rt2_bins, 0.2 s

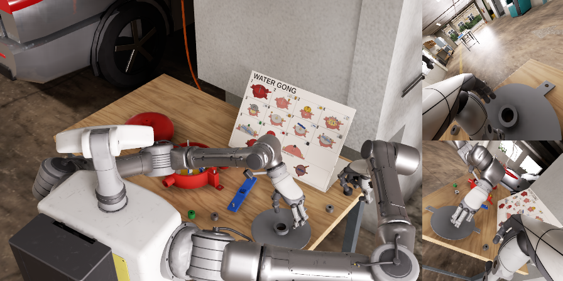R 613 -400 174, 0 1 -100, 39 92 0, 24, tips 15 23 122, 17 78 124, 7 47 80, -11 44 72. L 543 -224 53, 0 1 -100, 26 97 1, 65, tips 12 -11 134, 26 -91 135, 7 -92 136, -11 -43 72. Base. Camera -535 -661 1273, 66 43 -62, 52 -85 -3

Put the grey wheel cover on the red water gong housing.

0 128 128 128 128 128 128 196 128 128 128 128 128 128 128 128 128 128 128 128 120 132 122 126 129 126 94 128 128 128 128 128 128 128 128 128 128 128 128 128 128 128
